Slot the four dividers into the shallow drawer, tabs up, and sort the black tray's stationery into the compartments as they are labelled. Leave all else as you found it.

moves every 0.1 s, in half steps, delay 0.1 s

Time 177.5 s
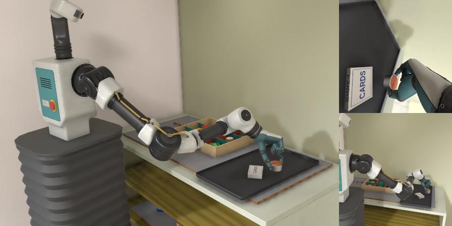C517 R592646579524587458587500549027t515516624i515573625m507543568r490540560l479539554e490613551

R460476606500480500500
R457492618500478500500m500500497r500501498l500501498
R457498621500478500500
R460498621500478500500
R458498619500476500500m500501499r499501499l500501499
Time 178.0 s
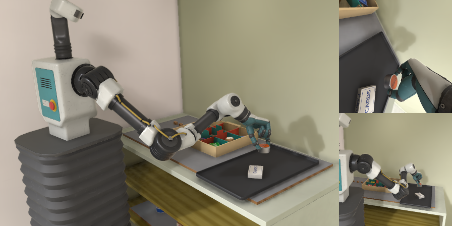C517 R584642604530587462578500563027t515516624i515573625m507543564r490541557l479541551e487623567

R458498619500476500500
R457498618500478500500
R457498618501478501500r500502499
R458498616501478501500
R457498618500478500500
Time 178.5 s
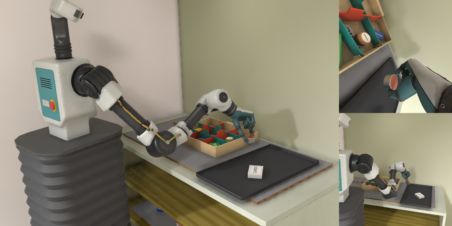C517 R575642632537588469565500576027t515516624i515573625m507544563r490543556l478541551e481630591

R457498618500478500500
R458498616500478500500
R458498616500476500500
R458498616500478500500
R458498616501478499500
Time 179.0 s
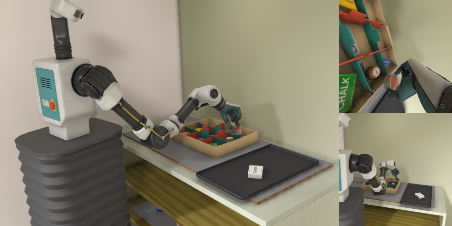C517 R567642658541588475551501586027t515516624i515573625m507544563r490543556l478541551e475630609

R457496618501478499500
R457498618500476500500
R457496618500476500500
R458498616500478500500
R458498616501478499500
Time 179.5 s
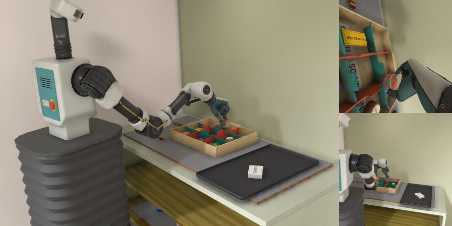C517 R557643689546587484532501595027t515516624i515573625m507544563r490543556l478541551e468621631

R458498616501478499500
R460496612501478499500
R463496598500480500500
R471496575500484500500
R481496548
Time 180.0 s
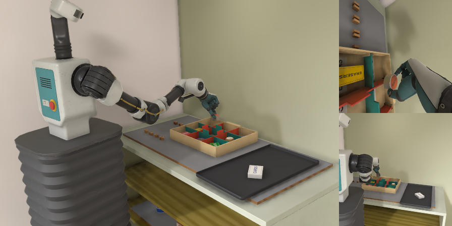C517 R548643716548587491516501599027t515516624i515573625m507544563r490543556l478541551e466609643

R489496523503496500500
hold
hold
R497496497500500500500
hold
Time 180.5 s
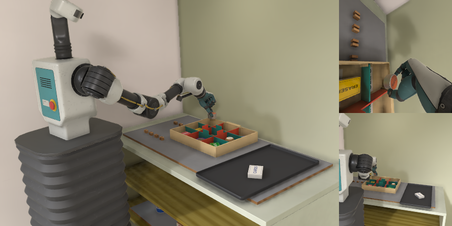C517 R547643720548587494513500599027t515516624i515573625m507544563r490543556l478541551e466608644

hold
hold
R500522503
R501546504
R500568503
R497568500
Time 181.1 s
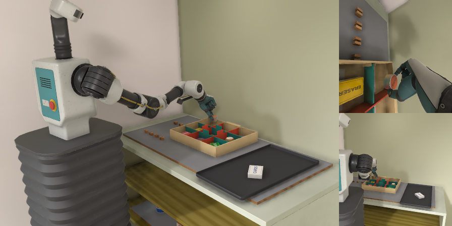C517 R547651721548588493513500599027t515516624i515573625m507544563r490543556l478541551e467607644

R496558499
R496540499
R497516500
hold
hold
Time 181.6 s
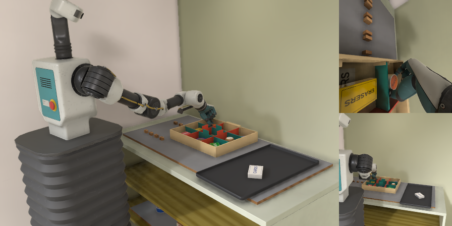C517 R547660721548587494513500599027t515516624i515572625m507544563r490543556l478541551e467607644

hold
Rt500506500i501493499
Rt500501500i500499500
Rt500498500i500502500
Rt500496500i500504500
Rt500494500i500510500m500499503r500499502l500499501
Ri500508500m500500506r500496504l501498505
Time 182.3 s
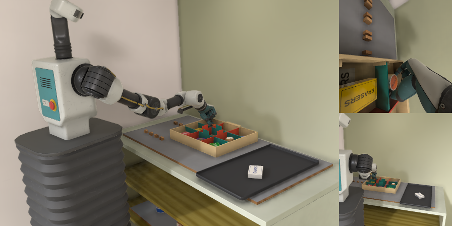C517 R547660721548588494513500599032t515513624i515576626m507544563r490543556l478541551e467607644

Rt500499500m500499507r500499505l500499504
R497494500t500502500i500501500m500500506r500499503l500499503
Rm500500505r500501504l500499504
Rl501499504
R496484499m500500502r500501503l501500504
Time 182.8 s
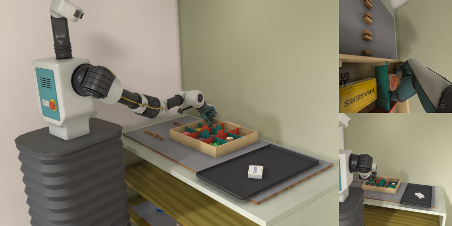C517 R547660721548587494513500599037t515511624i515582626m507544572r490541562l478539557e468607644

R496458499r500500502
R497428497500502500500m500500501
R499402493r500499501
R504408470500512500500r500499501
R511438435500526500500
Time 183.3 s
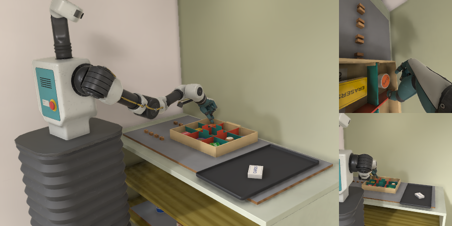C517 R547646720548587493514500599037t515511624i515582626m507544574r490541565l479539560e466608644

R518478402500538500500
R522496390500542500500
R525500387499542499500
R523500388497542500500
R522500390497542500500
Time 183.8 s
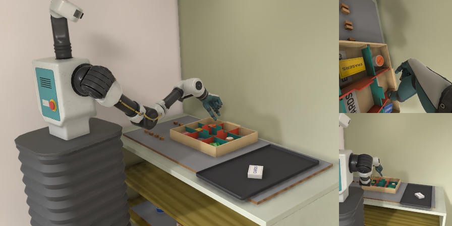C517 R552642696544587480543500590037t515511624i515582626m507544574r490540566l479539560e464621634

R522500390500542500500
R522500390500542500500
R522500390500542500500
R523498388499542499500
R523500388499542499500
